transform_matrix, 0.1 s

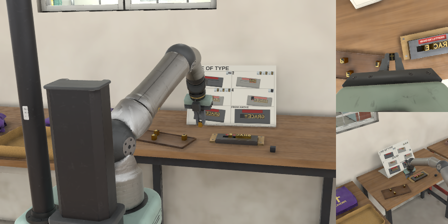R 788 -96 87, 33 -4 -94, -11 -99 0, 15. Base. Camera -883 -385 608, 93 24 -27, 24 -97 -3
matrix: 0.936 -0.112 0.334 0.788 -0.106 -0.994 -0.037 -0.096 0.336 -0.001 -0.942 0.087; gripper: 0.015
base: 0.000 0.000 0.000

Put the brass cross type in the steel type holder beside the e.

matrix: 0.937 -0.060 0.343 0.788 -0.056 -0.998 -0.021 -0.149 0.344 0.001 -0.939 0.084; gripper: 0.000
